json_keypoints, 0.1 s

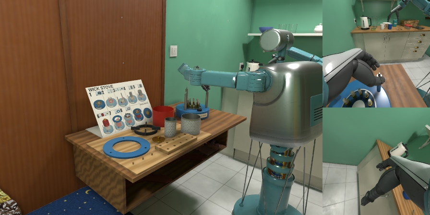R 424 -521 283, 0 0 -100, 88 -48 0, 96, tips 15 -12 123, 21 106 124, 4 106 125. L 538 86 203, -58 -28 -77, -43 90 0, 33, tips 15 -23 124, 21 -71 125, 5 -71 125. Base. Camera -561 1283 538, 77 -56 -29, -58 -81 2
{"right": {"points": [423.4, -521.0, 403.1, 372.7, -493.3, 283.1, 474.5, -548.9, 283.2], "thumb": [15.0, -12.0, 123.1], "index": [21.2, 105.6, 124.3], "middle": [4.0, 106.3, 125.3]}, "left": {"points": [607.8, 119.5, 295.0, 526.7, 110.3, 203.1, 549.5, 62.3, 203.1], "thumb": [15.2, -22.6, 124.2], "index": [21.0, -70.9, 124.8], "middle": [4.5, -70.6, 125.1]}, "base": [0.0, 0.0, 0.000]}

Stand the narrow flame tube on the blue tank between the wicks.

{"right": {"points": [423.3, -521.0, 403.0, 372.6, -493.3, 282.9, 474.4, -548.8, 283.1]}, "left": {"points": [600.5, 126.9, 323.7, 518.0, 124.6, 229.3, 552.1, 60.1, 229.2], "thumb": [15.2, -11.0, 124.2], "index": [21.0, -82.6, 124.8], "middle": [4.5, -82.9, 125.0]}}
